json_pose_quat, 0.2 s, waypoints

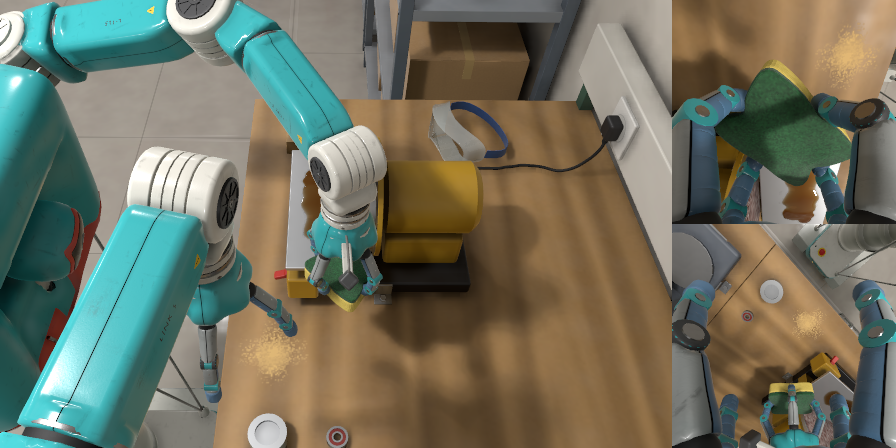R 382 -157 1158, 0 0 -100, 0 100 0, 126, tips 0 -73 123, 72 0 123, 0 72 123, -72 0 123. L 516 2 1034, 0 0 -100, -68 -73 0, 52, tips 0 37 124, 41 0 124, 0 -29 123, -39 0 124. Camera 493 -471 1725, 2 63 -78, 100 -1 2
{"right": {"position": [0.382, -0.157, 1.158], "rotation": [0.001, 0.000, -1.000, -0.001], "gripper": 0.126, "thumb": [0.000, -0.073, 0.123], "index": [0.072, 0.000, 0.123], "middle": [0.000, 0.072, 0.123], "ring": [-0.072, 0.000, 0.123]}, "left": {"position": [0.516, 0.002, 1.034], "rotation": [0.000, 0.931, -0.366, 0.002], "gripper": 0.052, "thumb": [0.000, 0.037, 0.124], "index": [0.041, 0.000, 0.124], "middle": [0.000, -0.029, 0.123], "ring": [-0.039, 0.000, 0.124]}}

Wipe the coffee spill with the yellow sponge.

{"right": {"rotation": [0.000, 0.000, -1.000, 0.000]}, "left": {"position": [0.490, 0.042, 1.029], "rotation": [0.000, 0.924, -0.382, 0.001], "gripper": 0.035, "thumb": [0.000, 0.031, 0.123], "index": [0.028, 0.000, 0.122], "middle": [0.000, -0.020, 0.120], "ring": [-0.026, 0.000, 0.122]}}
